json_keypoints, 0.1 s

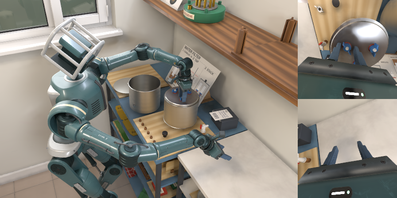R 754 -182 134, 72 25 -64, 33 -94 0, 60. L 561 153 205, 0 0 -100, -32 95 0, 40. Base. Camera 452 -1111 1108, -5 81 -59, 100 6 0
{"right": {"points": [667.8, -212.1, 211.0, 741.2, -144.0, 133.7, 767.6, -220.0, 133.6]}, "left": {"points": [561.3, 153.0, 325.5, 551.4, 181.6, 205.6, 570.6, 125.3, 205.3]}, "base": [0.0, 0.0, 0.000]}

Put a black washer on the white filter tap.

{"right": {"points": [668.0, -212.1, 211.2, 741.4, -144.0, 133.9, 767.8, -220.0, 133.8]}, "left": {"points": [559.9, 150.7, 335.6, 549.7, 179.8, 215.9, 569.5, 123.6, 215.3]}}
